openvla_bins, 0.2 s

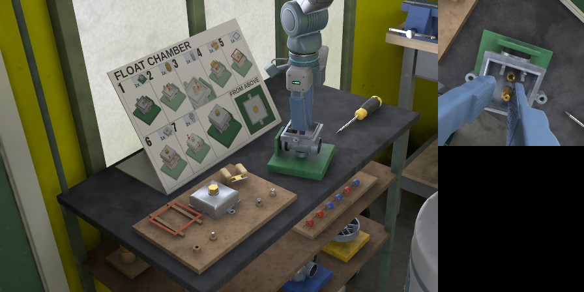R 194 -57 1285, 7 85 52, 38 -50 78, 21. Base. Camera 745, -7 -85 -52

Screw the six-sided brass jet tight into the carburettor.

128 127 128 128 129 128 65 128 128 128
